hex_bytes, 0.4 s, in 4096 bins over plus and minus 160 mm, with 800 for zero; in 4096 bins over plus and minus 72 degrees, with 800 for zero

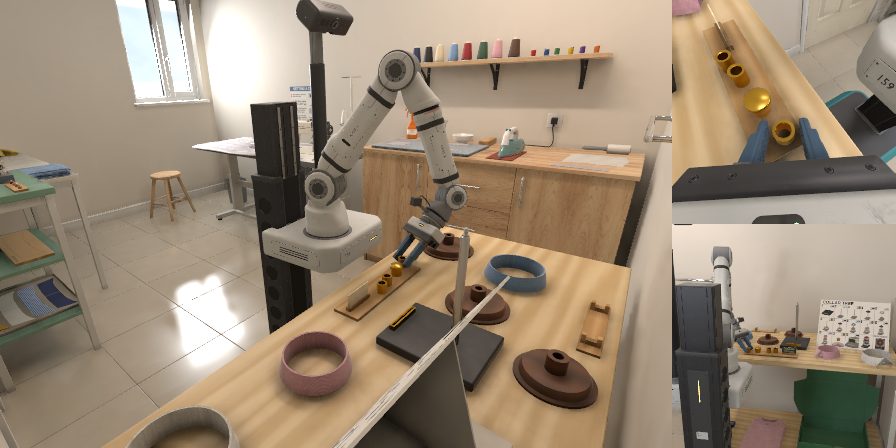R 174 471 925, -64 70 -31, -44 -1 90, 38. Base. Camera 500, -1 36 93, 100 3 0

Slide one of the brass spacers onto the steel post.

7F580080C800800800FFF800800800
